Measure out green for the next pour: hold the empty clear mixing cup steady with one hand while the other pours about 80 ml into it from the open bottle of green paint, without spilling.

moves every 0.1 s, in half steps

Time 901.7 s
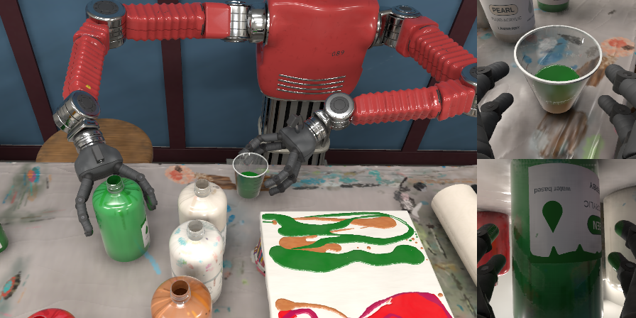C543 R451665384547548426585500553116t518434647i518566647m482565647r482434647e422626508 L523673426422542454449500586095t518556647i518445647m482444647r482555647e648632458

R465476558 L558476535
R461464563 L563466539e564470524
R461456563 L561456538e562458528
R466452554 L552452533e558456529
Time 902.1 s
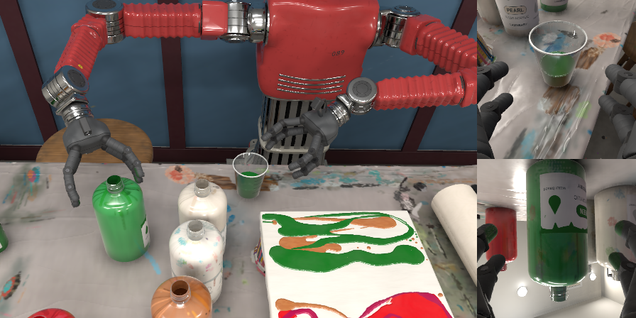C543 R442658397547548426585500553117t518434647i518566647m482566647r482434647e418631521 L536666434422542453449500586096t518556647i518444647m482444647r482556647e661626463

R475454542 L540454525e542460525
R484464526 L526464516e525466519
R491476514 L513476511
R498486506 L504486506
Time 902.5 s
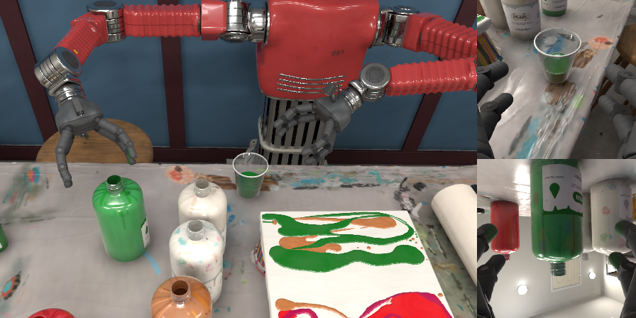C543 R439652402547548426585500553117t518434647i518566647m482566647r482434647e417634527 L541659437422542453449500586096t518556647i518444647m482444647r482556647e668619468

hold
R499496502
hold
hold
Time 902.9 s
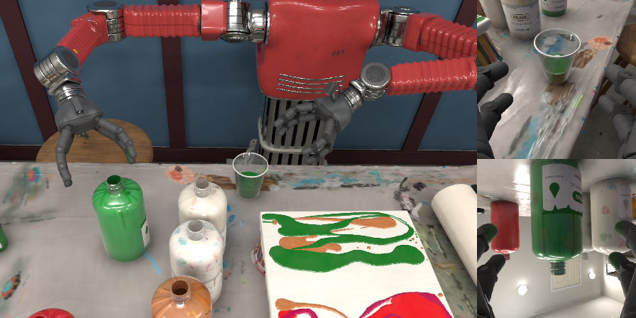C543 R439652402547548426584500554117t518434647i518566647m482566647r482434647e416634527 L541659437422542454449500586096t518556647i518444647m482444647r482556647e668619468

hold
hold
hold
hold
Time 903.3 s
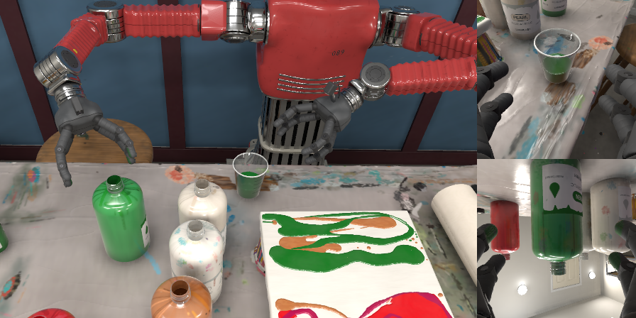C543 R439652402547548426584499554117t518434647i518566647m482566647r482434647e416634527 L541659437422542454449500586096t518556647i518444647m482444647r482556647e668619468

hold
hold
hold
hold
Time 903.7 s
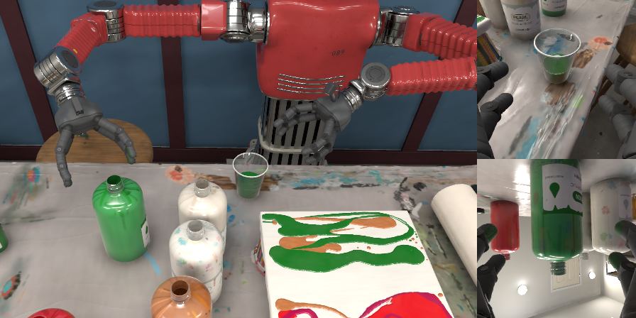C543 R439652402547548426584499554117t518434647i518566647m482566647r482434647e416634527 L541659437422542454449500586096t518556647i518444647m482444647r482556647e668619468

hold
hold
hold
hold
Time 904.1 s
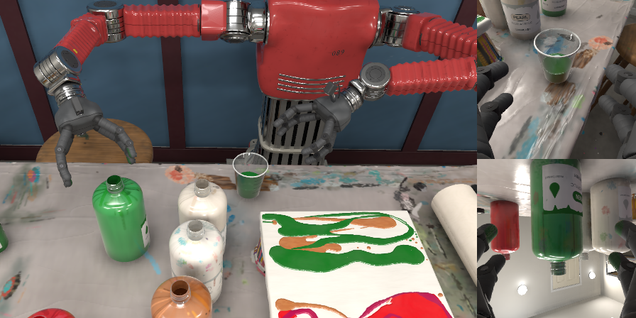C543 R439652402547548426584500554117t518434647i518566647m482566647r482434647e416634527 L541659437422542454449500586096t518556647i518444647m482444647r482556647e668619468

done
